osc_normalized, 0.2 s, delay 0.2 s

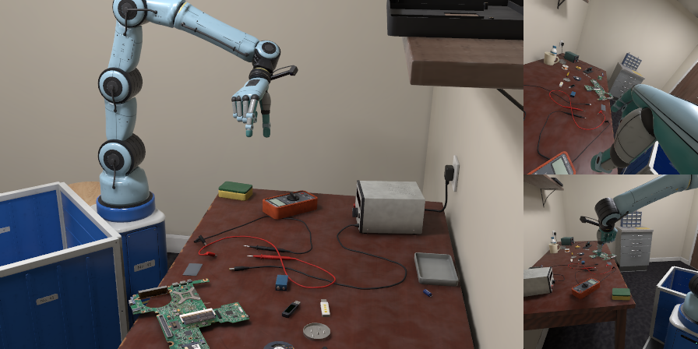R 461 -504 250, -15 -31 -94, -84 -47 28, 65, tips 18 -1 148, 18 112 150, 7 52 88, -12 48 79, -25 46 71. Camera -495 -1906 769, 53 77 -36, 82 -57 0

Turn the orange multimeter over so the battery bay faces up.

[0.138, -0.036, -0.120, 0.125, 0.081, 0.174, -0.14, 0.000, 0.000, 0.000, 0.000, 0.000, 0.000, 0.000, 0.000, 0.000, 0.000, 0.000, 0.000, 0.000, 0.000, 0.000]
